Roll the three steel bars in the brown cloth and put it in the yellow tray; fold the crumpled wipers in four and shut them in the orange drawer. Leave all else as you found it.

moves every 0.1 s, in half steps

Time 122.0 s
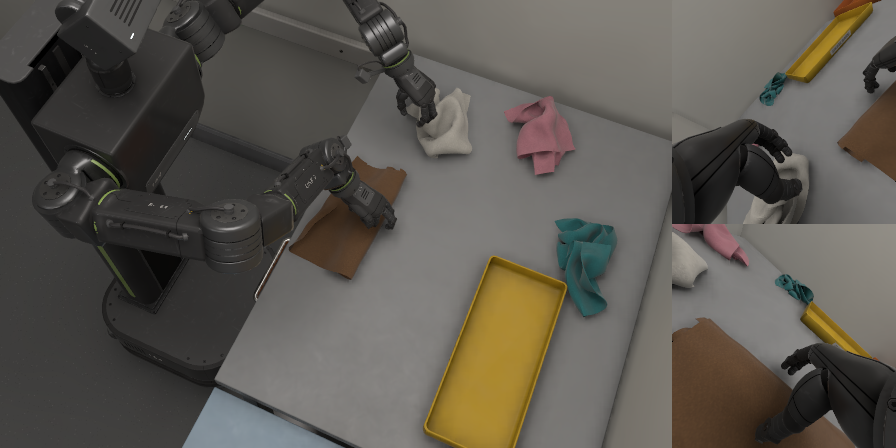C562 R517824428502600503590500457072t512497605i520581605m505581605r492533556l482533550e457748378 L539801475500600500417500556029t512481604i520440605m505440605r491466555l482467550e480753553

R498514498
R498512498
R498512498e501520496
R498510498e501520496
R498508498e502516498
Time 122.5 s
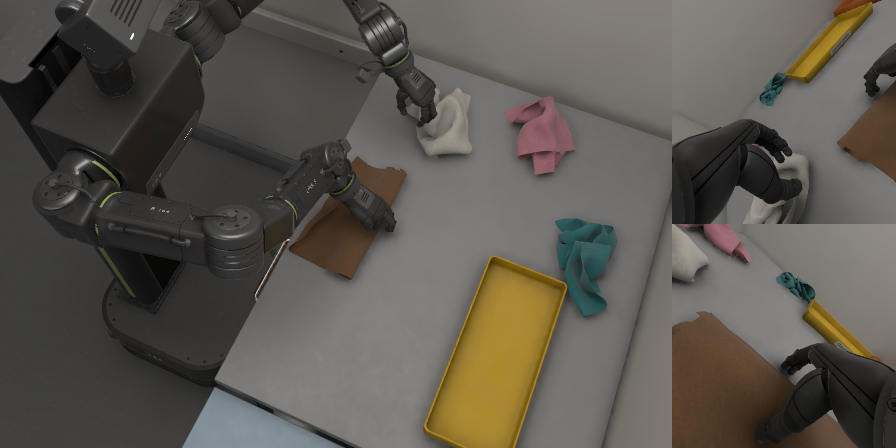C562 R517826428502600503590500457072t512497605i520581605m505581605r492533556l482533550e458752377 L539801475500600500417500556029t512481604i520440605m505440605r491466555l482467550e480753553

R498504498500500500500e502512502
hold
hold
hold
Rt500503500i500497500m500497500
Rt500508500i500491500m500492500
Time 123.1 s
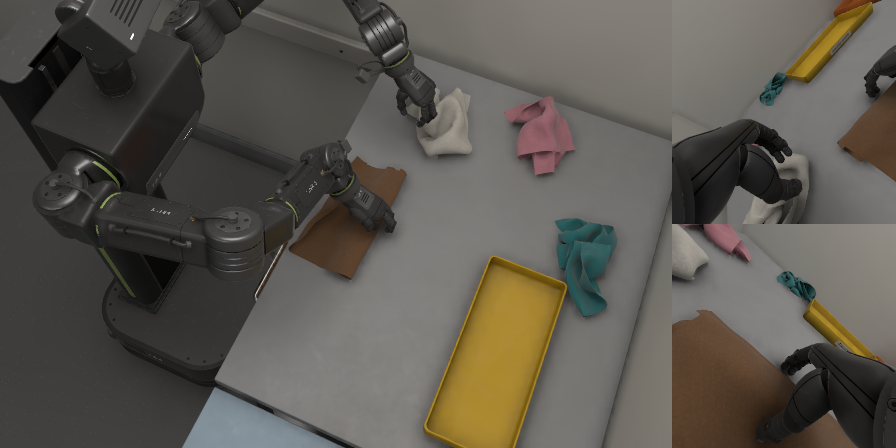C562 R517827428502600503590500457069t513499605i520580605m505580605r492533556l482533550e458753377 L539801475500600500417500556029t512481604i520440605m505440605r491466555l482467550e480753553

Rt500512500i500487500m500488500
Rt500511500i500488500m500488500
Rt500511500i500488500m500488500
Rt500511500i500488500m500488500
Rt500510500i500488500m500488500
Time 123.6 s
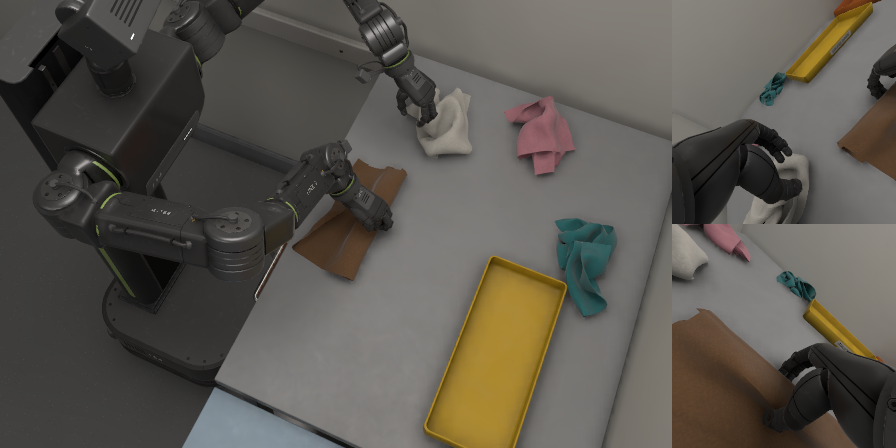C562 R517827428502600503590500457042t512511605i520565606m506565606r492533556l482533550e458753377 L539801475500600500417500556029t512481604i520440605m505440605r491466555l482467550e480753553

Rt500503500i500495500m500494500
Rt501506499i499496499m499496498
Rt501519496i499490497m499491496r500500498l500500498
Rt502531492i498484496m499485494
Rt503533491i498483496m499483494r500500497l501500498
Rl501501498
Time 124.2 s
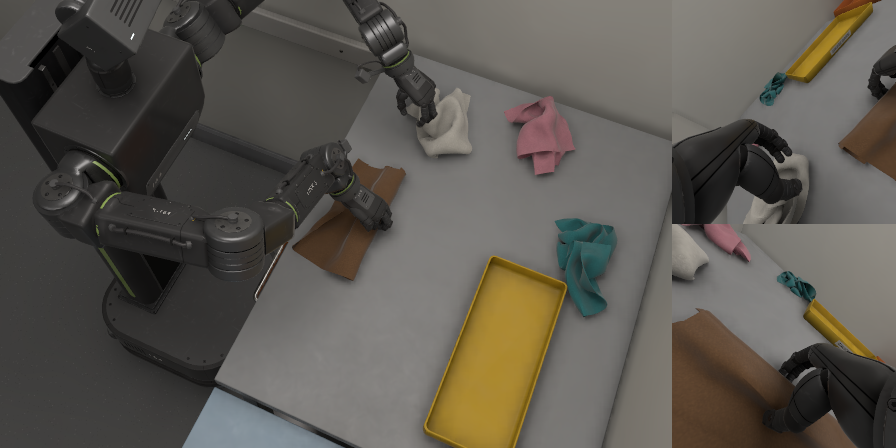C562 R517827428502600503590500457041t512511604i520564605m505564606r492533553l482533548e458753377 L539801475500600500417500556029t512481604i520440605m505440605r491466555l482467550e480753553

Rr500500498
Ri499482496r500500498l500500498
Rt503533491m500482494r500500498l500500498
Rr500500498
Ri498481496r500500498l500500498
Rt503534491r500500498
Rm499482494r500501498l500501498
R496496499t503534490
R496492499m499481493
R496488499i498481495r500501499l500501499
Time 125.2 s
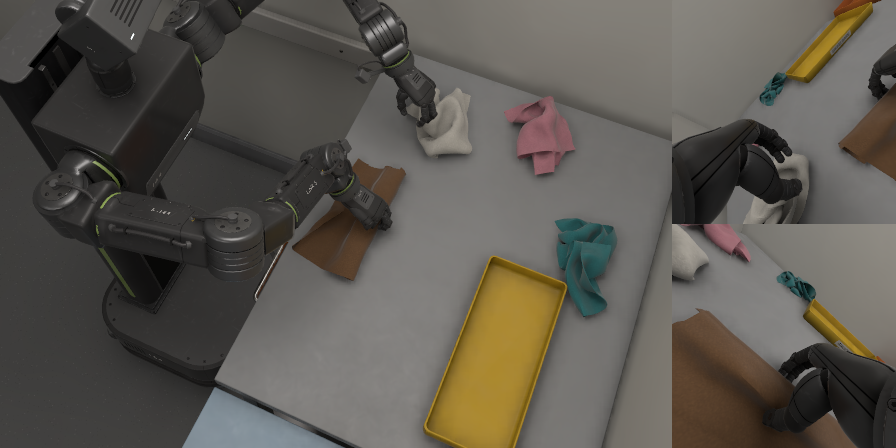C562 R517827428502600503590500457040t512511605i520564606m505563606r492534548l482534543e458753376 L539801475500600500417500556029t512481604i520440605m505440605r491466555l482467550e480753553

R496482499
R496478501
R494474501t504535490r499501499
R494474501i498481495
R494470499
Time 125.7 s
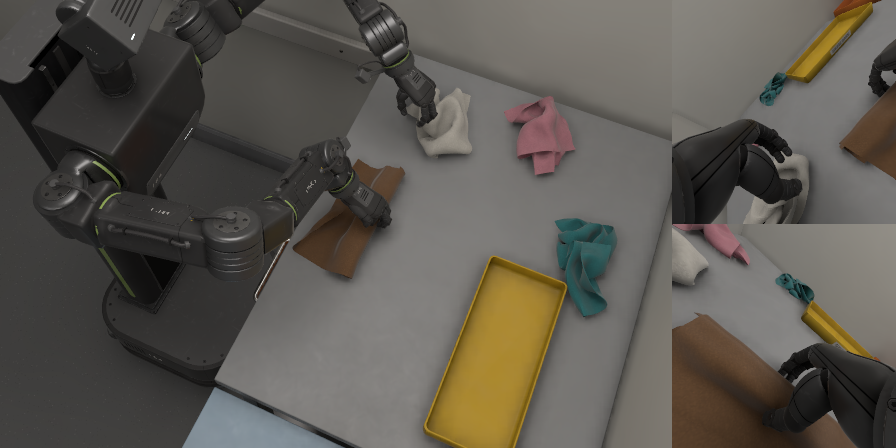C562 R516824428502600503590500457040t512510605i520563606m505563606r491535547l482535542e457751376 L539801475500600500417500556029t512481604i520440605m505440605r491466555l482467550e480753553

R494470499t503536490r500501500
R494472499
R496476501m500481493
R496480501
Ri498481495
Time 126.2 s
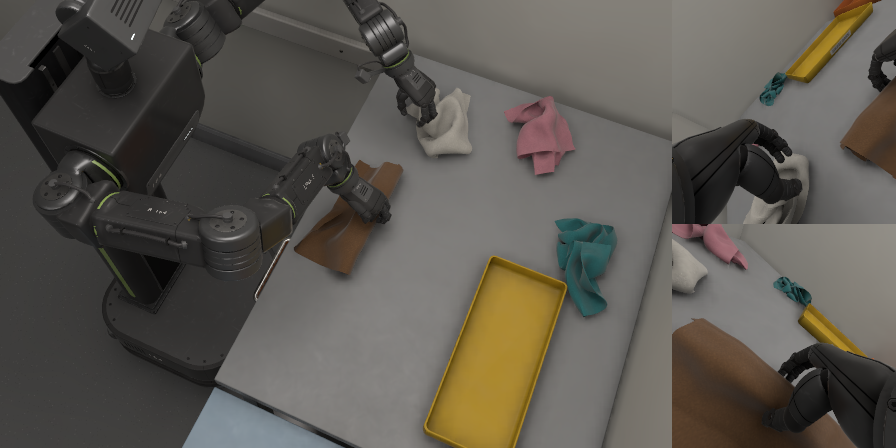C562 R516820428502600503590500457040t512510605i520563606m505562606r491536547l482535542e457749375 L539801475500600500417500556029t512481604i520440605m505440605r491466555l482467550e480753553

hold
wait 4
R495494497
hold
hold
hold
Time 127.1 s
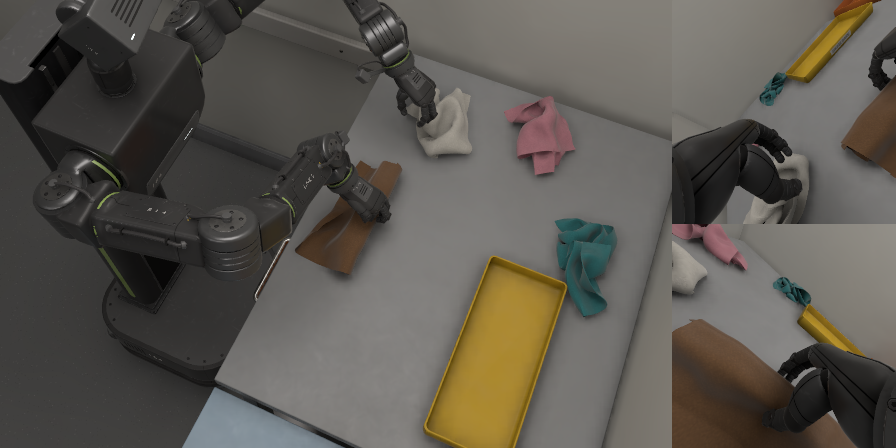C562 R516819428502600503590500457040t512510605i520562606m506562606r491536547l482535542e457749375 L539801475500600500417500556029t512481604i520440605m505440605r491466555l482467550e480753553

hold
hold
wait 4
R497486497
R501478494
R503468487
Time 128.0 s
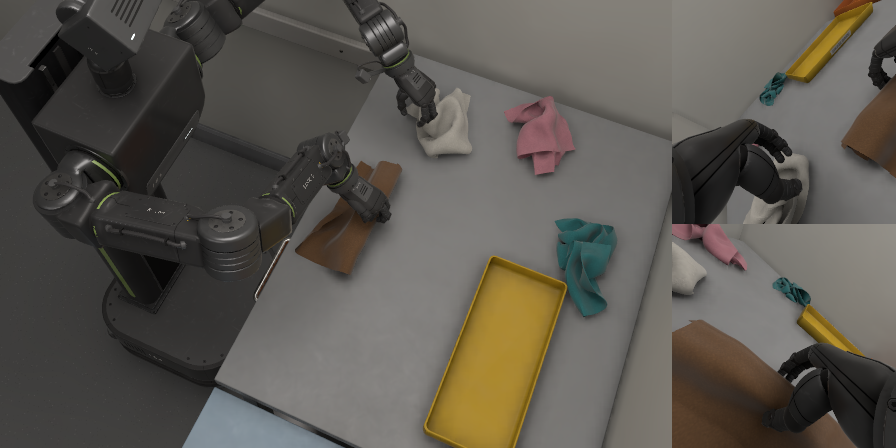C562 R516819428502600503590500457040t512510605i520562606m506562606r491536547l482535542e457748375 L539801475500600500417500556029t512481604i520440605m505440605r491466555l482467550e480753553

R507460484
R510454479e492476490
R511452477e492476490
R513454475e492478490
R515456474e492482490
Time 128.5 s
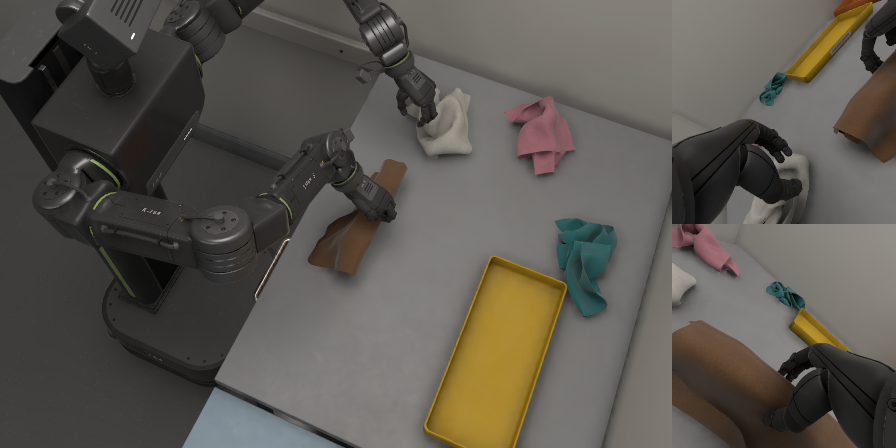C562 R518812425502600503590500457040t512510605i520562606m506562606r491536547l482535542e455744372 L539801475500600500417500556029t512481604i520440605m505440605r491466555l482467550e480753553

R518460471e492484492
R520462471
R522462470
R522464470
R524464468
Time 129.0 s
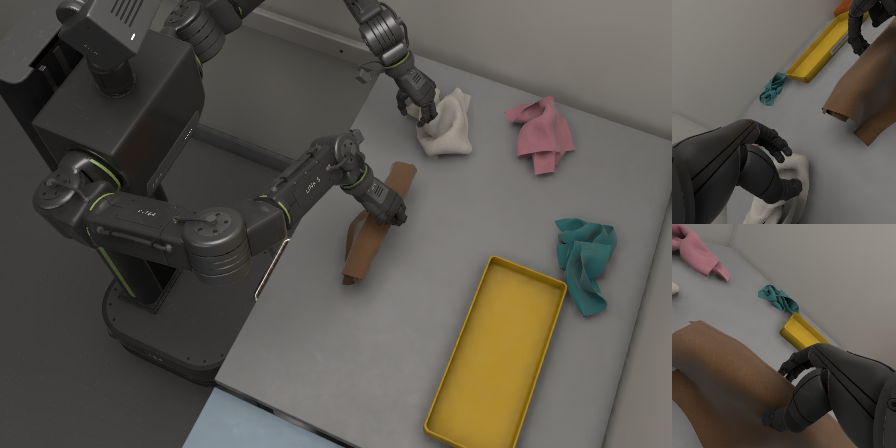C562 R523805419502600503590500457040t512510605i520562606m506562606r491536547l482535542e453742370 L539801475500600500417500556029t512481604i520440605m505440605r491466555l482467550e480753553

R524466468
R524466468
R524466468
R524464468
R524466468
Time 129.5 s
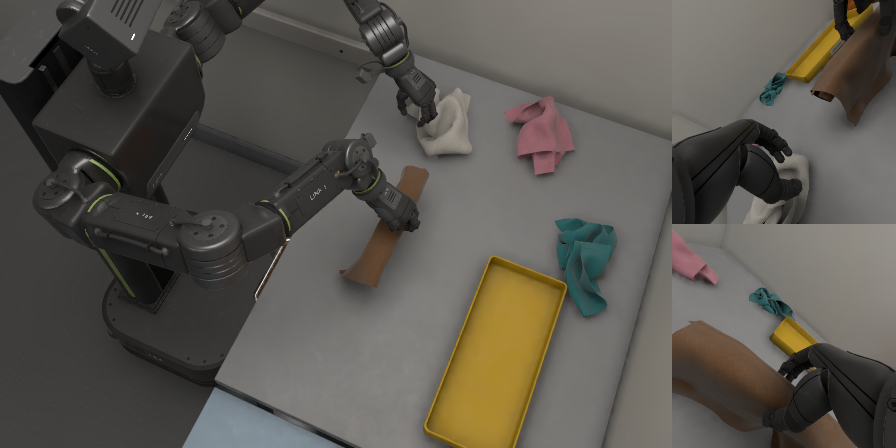C562 R528800413501600503590500457040t512510605i520562606m506562606r491536547l482535542e452741368 L539801475500600500417500556029t512481604i520440605m505440605r491466555l482467550e480753553

R521468473
R514474478
R507482486
hold
hold
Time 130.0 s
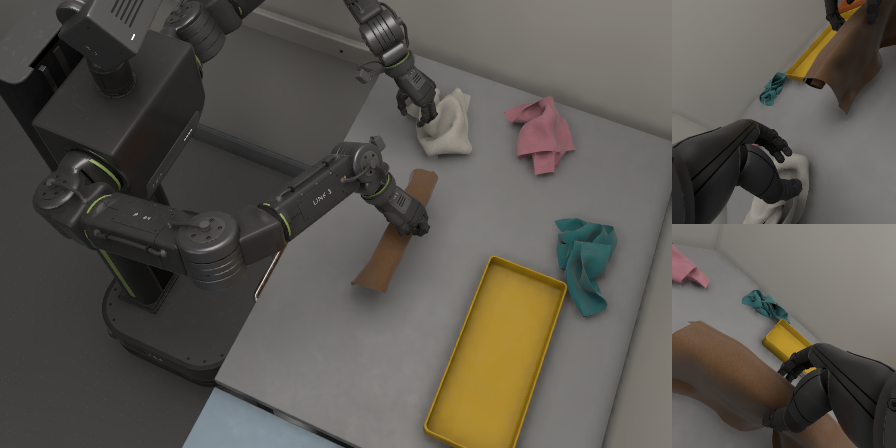C562 R531796409502600503590500457040t512510605i520562606m506562606r491536547l482535542e452741368 L539801475500600500417500556029t512481604i520440605m505440605r491466555l482467550e480753553

hold
hold
hold
hold
hold
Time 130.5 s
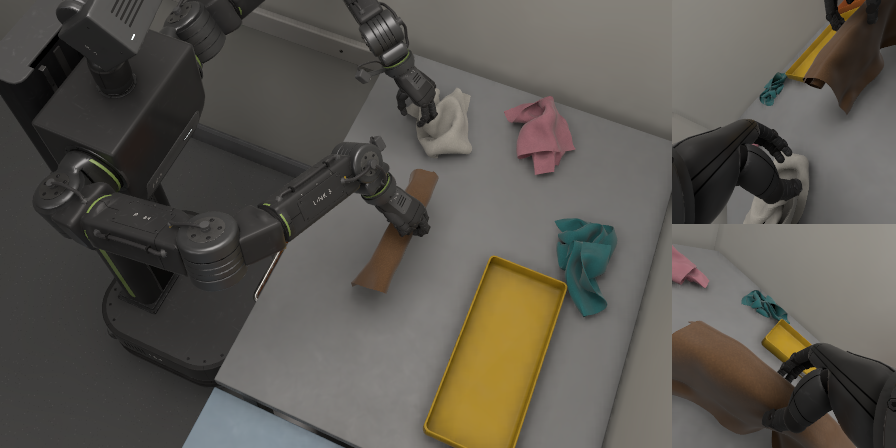C562 R532796409502600503590500457040t512510605i520562606m506562606r491536547l482535542e452741368 L539801475500600500417500556029t512481604i520440605m505440605r491466555l482467550e480753553

hold
hold
hold
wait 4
R500492490
R504492481
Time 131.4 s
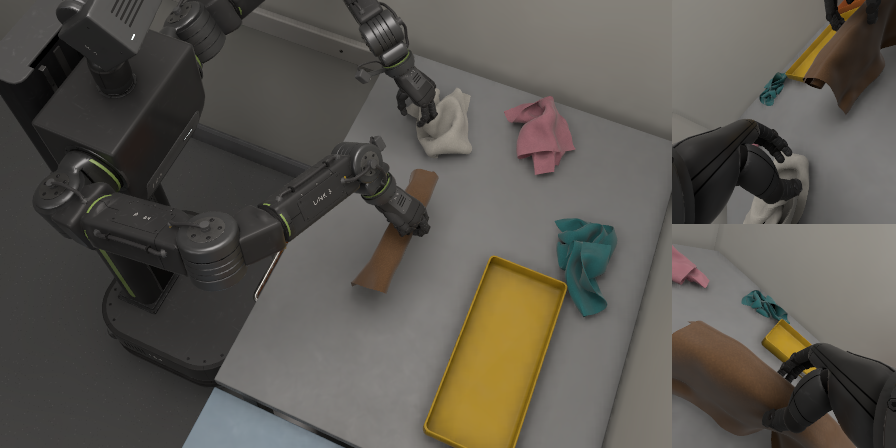C562 R532796409502600503590500457040t512510605i520562606m506562606r491536547l482535542e452741368 L539801475500600500417500556029t512481604i520440605m505440605r491466555l482467550e480753553

R511494465
R516494453500498500500e495506487
R518494445e495504487
R520494442
R517496447
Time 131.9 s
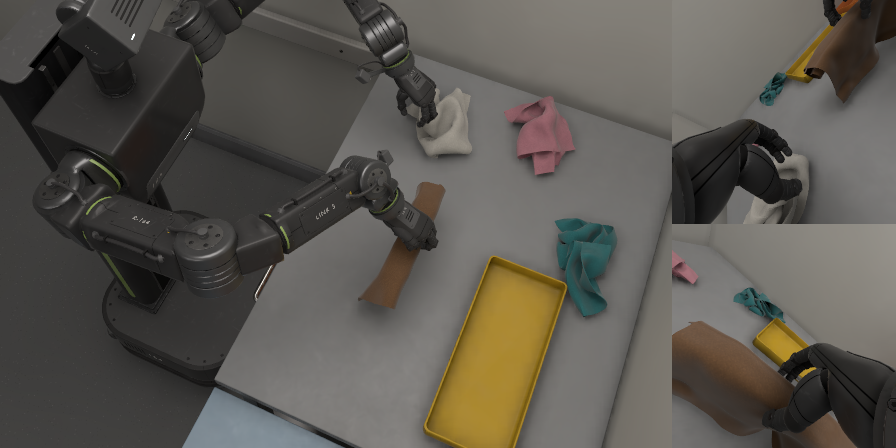C562 R535796400501600503591500458040t512510605i520562606m506562606r491536547l482535542e451742365 L539801475500600500417500556029t512481604i520440605m505440605r491466555l482467550e480753553

R510500455500498500500
R501504467
R489510480
R480512492
R476516501
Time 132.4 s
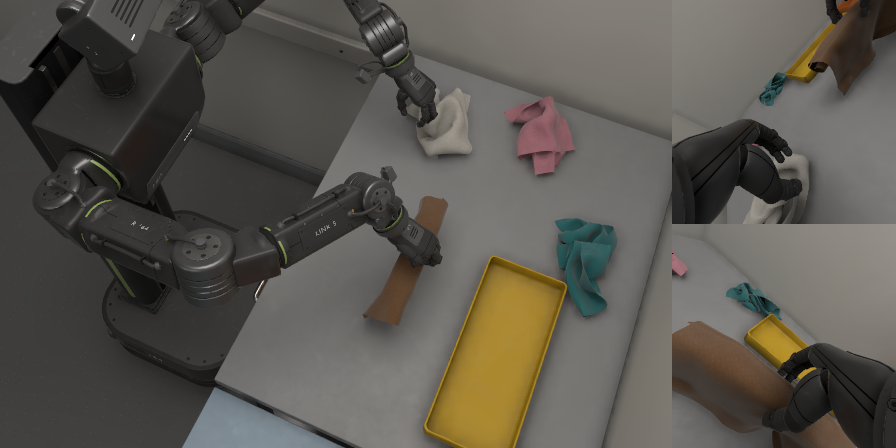C562 R536798394501600503591500459040t512510605i520562606m506562606r491536547l482535542e449743362 L539801475499600500417500556029t512481604i520440605m505440605r491466555l482467550e480753553

R472518504
R471520507
R471520507
R471520507
R471520507
